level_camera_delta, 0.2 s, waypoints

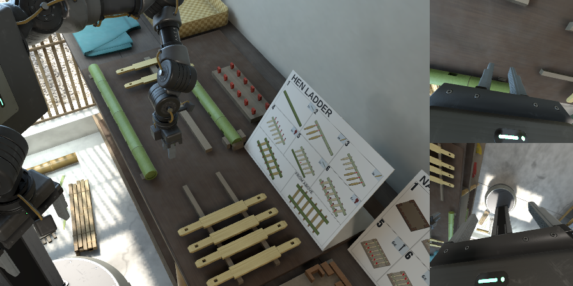R -295 669 388, 0 100 0, -48 0 -88, 110. L -135 1024 904, -1 100 0, 46 0 -89, 32. Base. Camera 1092, 0 74 67, 100 0 0

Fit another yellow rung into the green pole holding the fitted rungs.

R500500500 L519501448500500500500
